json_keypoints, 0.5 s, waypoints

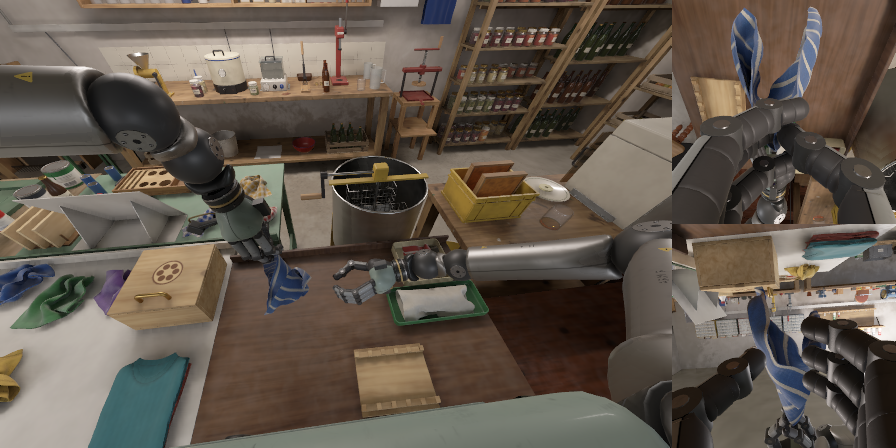R 432 -54 224, 0 97 -25, -100 0 0, 26, tips 0 -23 145, 23 21 147, 0 21 147, -23 21 146. L 438 103 389, -1 -24 -97, 100 0 -1, 0, tips 0 5 144, 23 7 143, 0 -11 150, -23 5 143. Base. Camera 135 -10 778, 68 -7 -73, -11 -99 0
{"right": {"points": [432.5, -169.9, 253.3, 455.3, -53.6, 223.5, 409.6, -53.6, 223.6], "thumb": [0.0, -22.5, 144.8], "index": [23.0, 21.1, 146.6], "middle": [0.0, 20.9, 146.6], "ring": [-23.0, 20.8, 146.5]}, "left": {"points": [438.5, 131.1, 505.7, 447.6, 102.9, 389.0, 427.6, 102.9, 389.2], "thumb": [0.0, 4.8, 144.0], "index": [23.0, 7.3, 142.6], "middle": [0.0, -10.7, 149.5], "ring": [-23.0, 5.4, 143.0]}, "base": [0.0, 0.0, 0.000]}

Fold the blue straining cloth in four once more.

{"right": {"points": [429.8, -175.4, 222.8, 452.6, -57.7, 199.4, 407.1, -57.7, 199.2], "thumb": [0.0, -22.4, 144.9], "index": [23.0, 21.0, 146.6], "middle": [0.0, 21.4, 146.5], "ring": [-23.0, 20.2, 146.5]}, "left": {"points": [438.6, 131.3, 505.6, 447.6, 103.0, 388.9, 427.6, 103.0, 389.1], "thumb": [0.0, -8.8, 137.3], "index": [23.0, 7.4, 142.6], "middle": [0.0, 6.2, 142.5], "ring": [-23.0, 5.6, 142.5]}, "base": [0.2, -0.1, 0.000]}
